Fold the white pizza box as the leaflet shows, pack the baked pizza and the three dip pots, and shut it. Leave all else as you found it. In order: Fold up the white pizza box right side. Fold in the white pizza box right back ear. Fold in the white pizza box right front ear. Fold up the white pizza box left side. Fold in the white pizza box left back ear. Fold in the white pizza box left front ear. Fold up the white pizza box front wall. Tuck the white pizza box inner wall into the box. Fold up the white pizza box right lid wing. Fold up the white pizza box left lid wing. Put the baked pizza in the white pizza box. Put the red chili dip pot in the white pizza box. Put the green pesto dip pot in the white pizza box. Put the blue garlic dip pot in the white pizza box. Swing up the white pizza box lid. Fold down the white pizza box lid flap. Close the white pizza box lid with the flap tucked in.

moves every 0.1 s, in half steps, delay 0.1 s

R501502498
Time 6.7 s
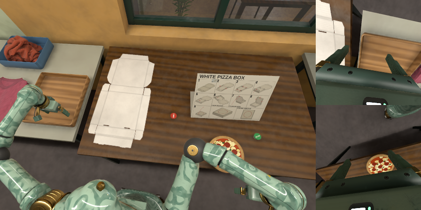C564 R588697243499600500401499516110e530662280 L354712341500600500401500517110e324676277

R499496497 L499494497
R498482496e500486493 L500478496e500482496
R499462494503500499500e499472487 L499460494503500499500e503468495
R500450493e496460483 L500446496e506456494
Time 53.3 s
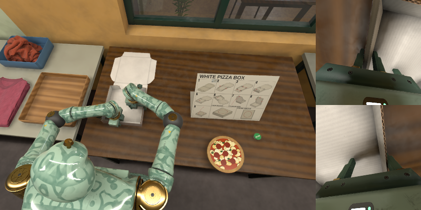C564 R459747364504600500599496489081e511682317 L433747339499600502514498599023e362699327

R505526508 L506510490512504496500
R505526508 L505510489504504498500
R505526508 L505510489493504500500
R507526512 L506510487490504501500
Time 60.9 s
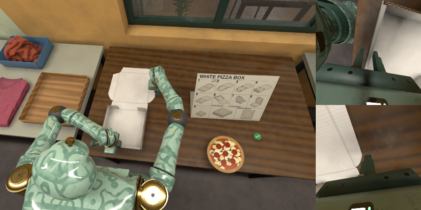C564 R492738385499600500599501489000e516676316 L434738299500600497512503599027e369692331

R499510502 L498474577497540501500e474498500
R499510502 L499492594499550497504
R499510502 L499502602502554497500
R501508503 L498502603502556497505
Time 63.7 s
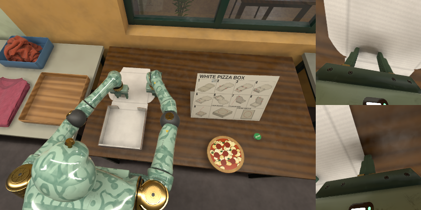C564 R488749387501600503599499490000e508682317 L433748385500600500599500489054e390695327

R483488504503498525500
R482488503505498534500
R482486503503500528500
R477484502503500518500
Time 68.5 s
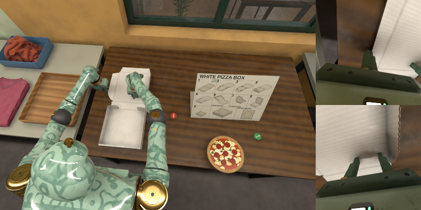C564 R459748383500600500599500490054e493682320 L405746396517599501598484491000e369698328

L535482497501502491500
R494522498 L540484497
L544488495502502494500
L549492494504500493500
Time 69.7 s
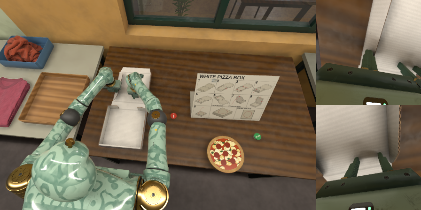C564 R459748383500600501599500490054e493682319 L423743394501599512600501491000e381696328

L503534499
L497526501
hold
hold
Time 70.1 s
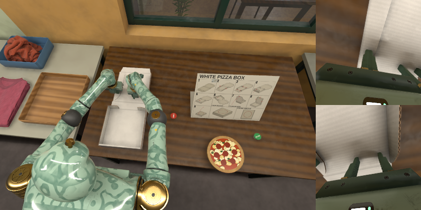C564 R459748383500600501599500490054e493682319 L424747394502599512600500490000e383698328

R495474497498498499500 L484480499486500503500
R493428493500492500516e528462504 L469446497475500503500
R492398479500470500500 L460422489480500501500
R491408459499450502500 L458426476e451488509
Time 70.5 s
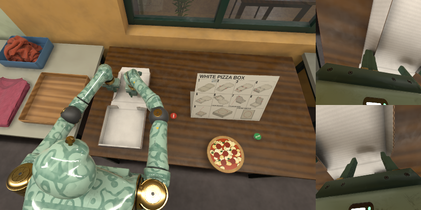C564 R457739382500600501600500495070e495679320 L420740394501600501600499490000e384692329

R493446467499462502500 L470456481
R497482486 L484488492
R502502497498496499500 L498504499499500502500
hold
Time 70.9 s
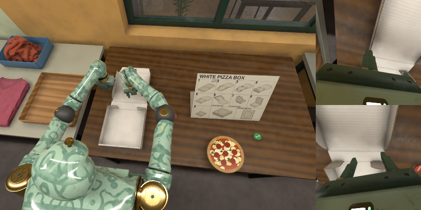C564 R457729377499600501599500516070e502671319 L415732391500600500600500490000e377691330

R499500497500500500500
R498502499
hold
R500498500 L501496498
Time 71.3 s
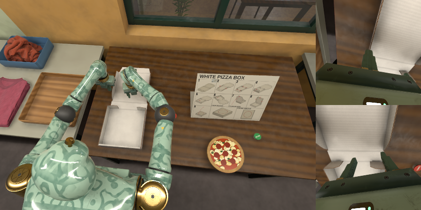C564 R457729377500600500599500516070e502671319 L415732391500600500600500490000e378691330

R499482497e494476494 L499482497e505480496
R499464497e488452490 L499464497e512458489
R499448497503500499500e484440485 L499450497e517444485
R499450497e483444486 L500450496e519444486
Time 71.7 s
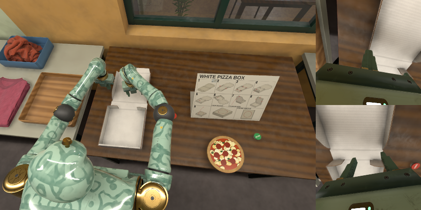C564 R457723377500600501599500516070e501666318 L415726391500600500600500490000e379687329

R501458498e484452488 L501458498e517448485
R500466500e483460489 L500466500e517450485
R498468499e481462488 L500466500e517448485
R499470497e481464488 L501468498e519446486
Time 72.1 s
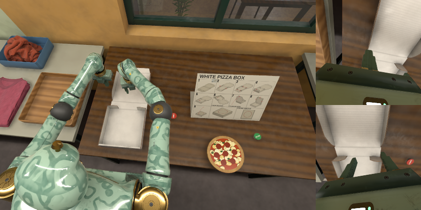C564 R457714377500600501599500516070e497656316 L415717391500600500600500490000e383675327

R501470498e481464488 L500470500e519444486
R500470500e480466490 L500470500e521440485
R502468501e479466489 L500468500e527432484
R500472500e476468489 L499470497e541406481
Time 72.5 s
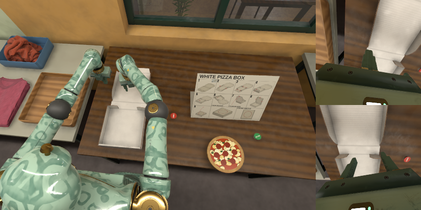C564 R457707377500600501599500516070e494648314 L415710391500600500600500490000e387663324

R498486499499500502500e475478491 L499480497e530424483
R501500498e488490497 L499492497503500499500e514468493
L499504502
hold
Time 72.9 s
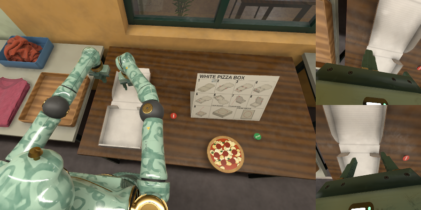C564 R457704377499600500599501516070e489644312 L415707390500600500600500490000e393650321

hold
R499498497501500498513 L502500497500500500537e496508502
R501494491 L503512488e471556505
R502492485500500500500 L501524479
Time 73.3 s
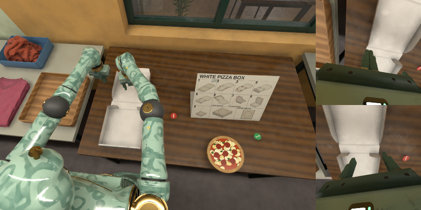C564 R457704377500600500599500517083e490643312 L416707390500600500600500490015e392651321

R505488482 L500530474
R504486479 L501528472
R505484474500500500513 L503534466500500500536
R507480464 L505550456
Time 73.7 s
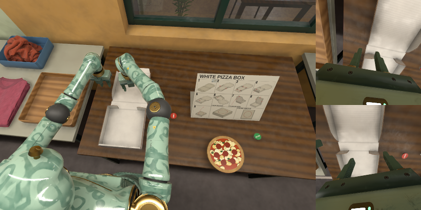C564 R458702373500600501599500516095e496641312 L416712385500600501600500490052e385667321

R509472456499500502514 L506564442500500500540
R510468452 L508568436499500502537
R509472456 L506560442
R506486473498500499500 L504536467
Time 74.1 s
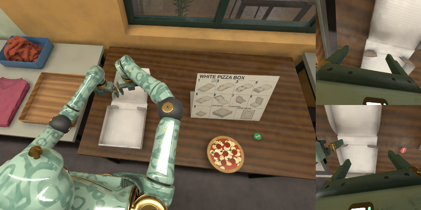C564 R460696364499600501599501516110e506635309 L417725373500600501600500490110e379684314

hold
L500502500
hold
B500499500
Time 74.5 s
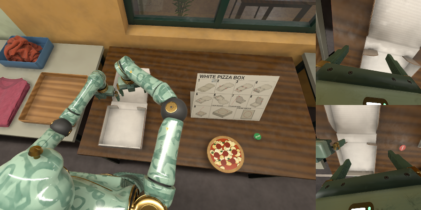C564 R460694362500600500599500517110e509634308 L418728371500600500600500490110e378689312

B501492500
B502481500
B504469500
B505458499
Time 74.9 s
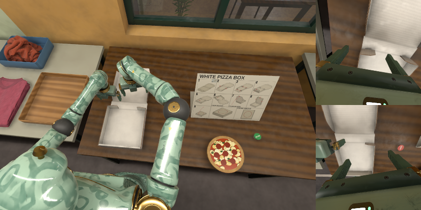C564 R464694362500600500599500517110e512634308 L422728371500600500600500490110e382689312

B506449499
B507442499
B508437499
B508435499
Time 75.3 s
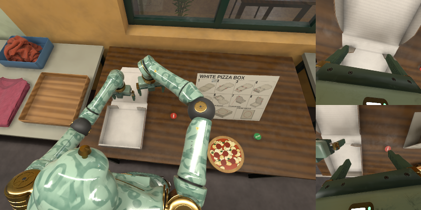C564 R488694362500600500599500516110e533634308 L445728371500600500600500490110e402689312

B508436499
B507439499
L498502499 B506445499
B506453500
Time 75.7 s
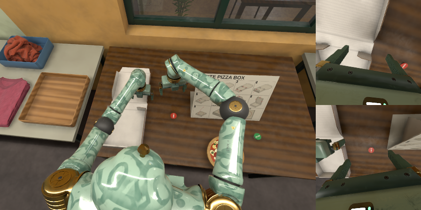C564 R515695363500600500599500516110e560634309 L472728372500600500599500490110e429689313

B505462500
B503473500
B501485499
L497500498501500498500
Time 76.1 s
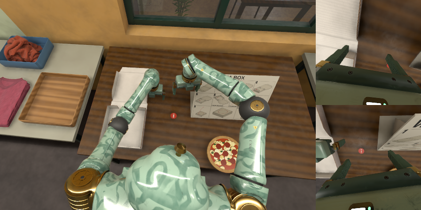C564 R530695363500600500599500516110e577634309 L487728372499600500599501490110e446689313

hold
hold
hold
hold
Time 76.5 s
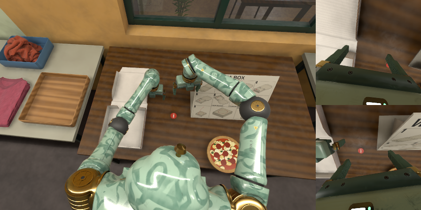C564 R529695363500600500599500516110e578634308 L487728372500600501599500490110e447689313

hold
L498502499
hold
hold
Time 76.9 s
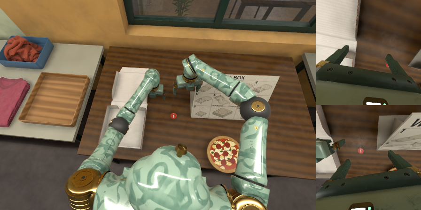C564 R530694363500600500599500516110e578634308 L487728372500600501599500490110e447689313

hold
R529514466501490503500 L524502473499486497500
R559528433502480504500 L551502447498474496500
R577532416503474507500 L567502432496468495500
R575532415503474507500 L567500432496468495500
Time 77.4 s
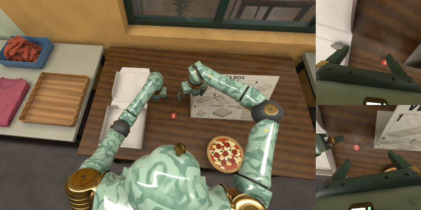C564 R538698355498600502597501525110e588634305 L494728365502600500600498502110e449692311

R570534417503474507500 L563502436494466494500e512516484
R570534417503474507500 L563502436494466494500e505508492
R573532416504474505500 L563504436494466494500e501502498
R574532417504474505500 L564504434494468494500e507502497
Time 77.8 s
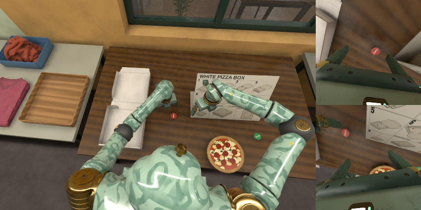C564 R553704338493600504590505543110e610637292 L507728351507600498596494526110e452696307

R572532418504474505500 L562504433493468496500
R572534418504474505500 L564502434492468495500
R572532418504474505500 L564502434492466495500
R572532418506474506500 L564502434492466495500
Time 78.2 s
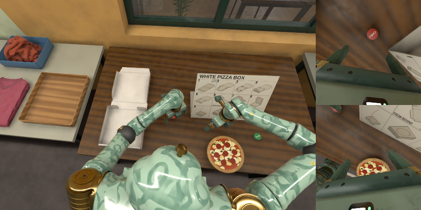C564 R568711321489599506581506559110e626641273 L521728338511599495587492548110e455697305

R572532418506474506500 L563502436493468496500
R572532418505476503500 L563502436493468496500e528498489
R571534419505476503500 L564502434492468495500e528498489
R569534421507476504500 L563504436492468495500
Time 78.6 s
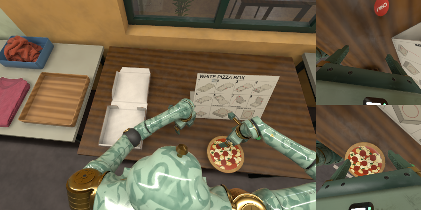C564 R584717305484598508568505573110e635646247 L534728324515599493573493568110e461698302

R571532419507474504500 L564504434490468496500
R572532418507474504500 L564502434490468496500e538496482
R571532419508476503500 L561502434490468496500e534490488
R567536424508476503500 L559506438490470496500e533492485
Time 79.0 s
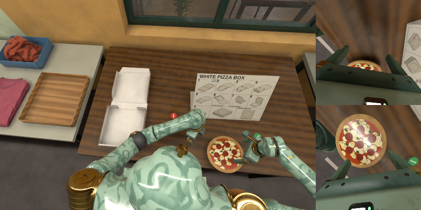C564 R599724288479597510553503585110e635650220 L548729311520598491555496583110e469698298

R549548441506480502500 L552524448492478497500e527492487
R529558459503486502500e488506471 L543540463495486497500e520496487
R512542481502492501500 L524534482497492498500
R503516495
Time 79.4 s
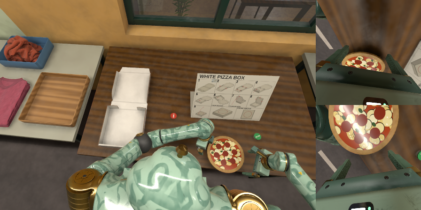C564 R609734277476596511542500591110e631651205 L558734301523597490542500591110e475696295

hold
hold
hold
hold
Le498492511
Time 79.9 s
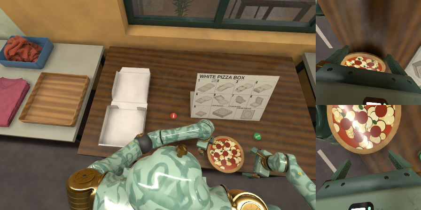C564 R609734277476596511542500591110e631652205 L558735301524597489542500591110e475697295

L500502500e493478529
Le491466540
Le492460542
R501514506500494500500 L502510494500494500500e494466532
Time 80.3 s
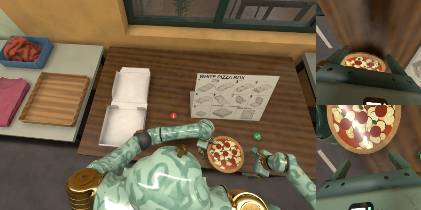C564 R609734277476596511542500591110e631652205 L559735301523597489542500591110e474693299

R505534518501484498500 L505532484500484500500e498490511
R509548527501476498500e523492567 L508548477500476500500
R511550528500474500500e521490578 L510552473500474500500
R499542523500478500500e518492568 L515542476500478500500
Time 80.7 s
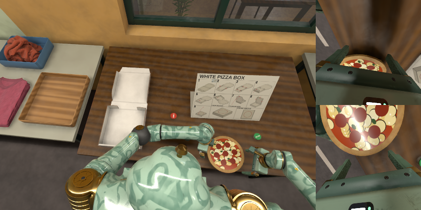C564 R610740280476597509532500595110e633651213 L560740298524597492532500595110e474690302

R485528516500488500500 L524528482500488500500
R475516510500494500500 L526514488
R477506507 L521506492501498498500
R483502504 L515504495
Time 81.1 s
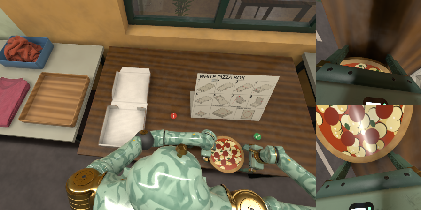C564 R607746284474596505522500598110e636651224 L564746294524597494522500597110e478692297

L507502497
R494500498500500500500
hold
hold
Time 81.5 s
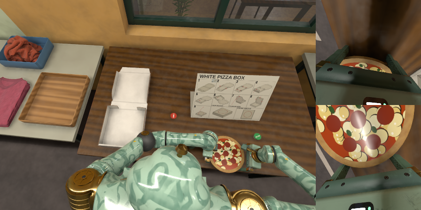C564 R606746285475597506523500597110e636651225 L566747294525597495522500598110e479692296

R496484500 L504484498
R493468500 L504466498
R487454501 L498452499
R477448507501498503500 L489446502499500497500
